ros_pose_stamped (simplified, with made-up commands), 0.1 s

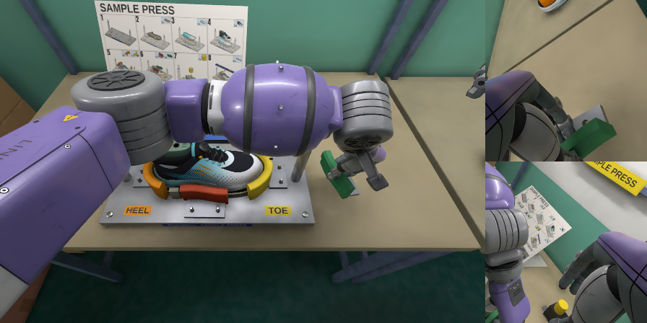R 371 -307 318, 28 19 -94, 77 54 34, 39, tips 15 20 124, 21 74 125, 4 74 125, -12 74 122. L 423 -216 88, 12 19 -97, -36 92 14, 13, tips 13 -22 127, 21 -51 122, 5 -50 121, -12 -50 119. Base. Head 0 54. Camera 162 0 494, 58 0 -81, 0 -100 0
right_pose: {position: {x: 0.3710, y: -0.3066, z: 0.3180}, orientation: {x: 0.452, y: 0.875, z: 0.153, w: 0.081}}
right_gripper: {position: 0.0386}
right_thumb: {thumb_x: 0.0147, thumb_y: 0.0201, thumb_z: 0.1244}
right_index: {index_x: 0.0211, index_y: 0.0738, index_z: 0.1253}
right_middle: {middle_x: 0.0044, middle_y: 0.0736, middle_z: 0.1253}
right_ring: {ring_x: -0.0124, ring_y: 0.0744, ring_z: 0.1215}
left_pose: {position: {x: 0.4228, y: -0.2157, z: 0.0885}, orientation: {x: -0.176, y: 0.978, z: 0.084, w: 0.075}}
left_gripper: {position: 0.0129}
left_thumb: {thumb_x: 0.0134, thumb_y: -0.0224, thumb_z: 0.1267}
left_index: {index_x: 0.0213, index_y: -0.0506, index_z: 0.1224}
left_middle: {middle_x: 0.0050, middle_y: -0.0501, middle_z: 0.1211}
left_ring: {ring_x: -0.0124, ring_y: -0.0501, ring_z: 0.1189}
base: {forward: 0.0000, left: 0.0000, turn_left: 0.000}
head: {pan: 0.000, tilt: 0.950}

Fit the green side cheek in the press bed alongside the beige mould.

right_pose: {position: {x: 0.3708, y: -0.3068, z: 0.3182}, orientation: {x: 0.451, y: 0.876, z: 0.152, w: 0.080}}
right_gripper: {position: 0.0390}
right_thumb: {thumb_x: 0.0146, thumb_y: 0.0203, thumb_z: 0.1244}
right_middle: {middle_x: 0.0042, middle_y: 0.0736, middle_z: 0.1250}
right_ring: {ring_x: -0.0124, ring_y: 0.0745, ring_z: 0.1215}
left_pose: {position: {x: 0.4228, y: -0.2160, z: 0.0891}, orientation: {x: -0.176, y: 0.978, z: 0.083, w: 0.075}}
left_gripper: {position: 0.0004}
left_thumb: {thumb_x: 0.0121, thumb_y: -0.0302, thumb_z: 0.1256}
left_index: {index_x: 0.0204, index_y: -0.0472, index_z: 0.1209}
left_middle: {middle_x: 0.0050, middle_y: -0.0474, middle_z: 0.1195}
left_ring: {ring_x: -0.0116, ring_y: -0.0486, ring_z: 0.1178}
base: {forward: 0.0002, left: -0.0001, turn_left: 0.000}
